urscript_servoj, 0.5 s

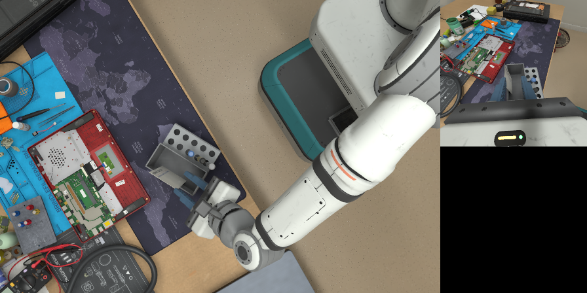R joints -112 52 82 121 -63 121, -21 652 184, 70 30 -64, 45 -89 7, 32. Torso joints 519. Camera -31 573 933, 6 -4 -100, -52 -85 0
servoj([-1.9563, 0.9028, 1.4345, 2.1042, -1.0922, 2.1057])
rq_move(181)
set_torso([0.519])

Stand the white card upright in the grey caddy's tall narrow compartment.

servoj([-1.9641, 0.8161, 1.5128, 2.1147, -1.1047, 2.0995])
